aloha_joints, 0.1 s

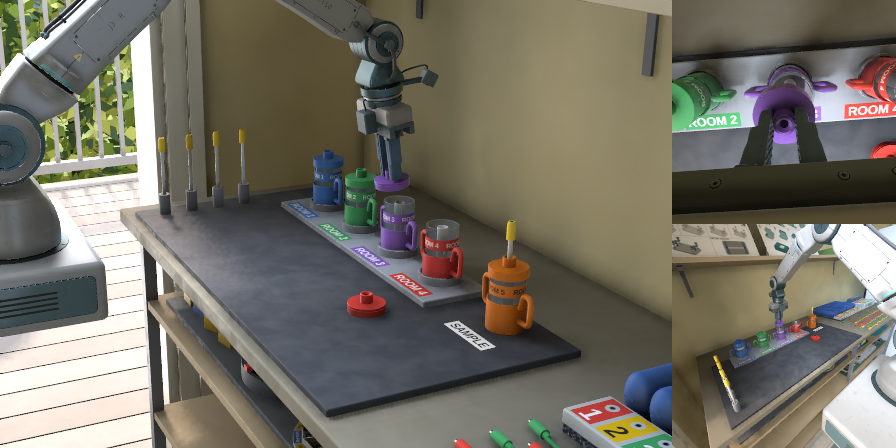R joints 3 41 4 81 -3 49 0, 687 -8 170, 15 0 -99, 2 -100 0, 19. Torso joints 538. Base. Camera -118 -1502 656, 40 86 -33, 91 -42 0
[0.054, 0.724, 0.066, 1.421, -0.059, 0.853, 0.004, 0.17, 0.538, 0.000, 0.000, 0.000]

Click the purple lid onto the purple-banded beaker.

[0.067, 0.741, 0.069, 1.378, -0.055, 0.870, -0.010, 0.10, 0.538, 0.000, 0.000, 0.000]
